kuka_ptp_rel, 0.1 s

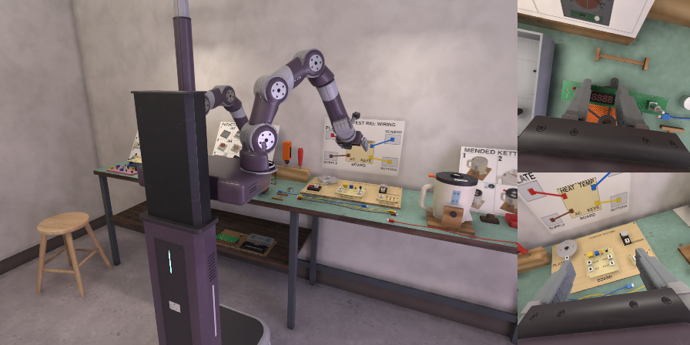R joints 38 17 30 103 131 35 27, 528 -431 291, 84 -11 -53, -14 -99 0, 94. L joints -12 57 11 79 -24 13 -145, 604 95 91, 37 2 -93, 1 -100 -1, 39. Torso joints 718. Base. Camera -832 -630 575, 86 42 -29, 44 -90 -1

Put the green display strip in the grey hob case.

L: PTP_REL {A1 -0.08, A2 -6.41, A3 7.05, A4 1.60, A5 -8.15, A6 -1.79, A7 8.32}
L: GRIP(0.0)
